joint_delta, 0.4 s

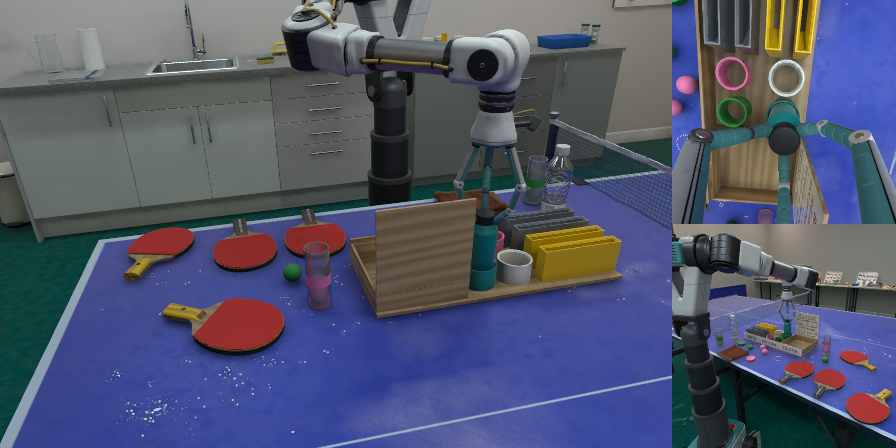R joints 69 40 -71 69 -107 88 -109, 621 -245 163, 0 0 -100, 71 -71 0, 33, tips 0 -22 198, 20 12 199, -20 12 199. Torso joints 453. Base. Camera 1212 -918 576, -78 45 -44, 52 85 -4

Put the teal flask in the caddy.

R484495495487493478494485t500515496i479488492m521488492 B500500500
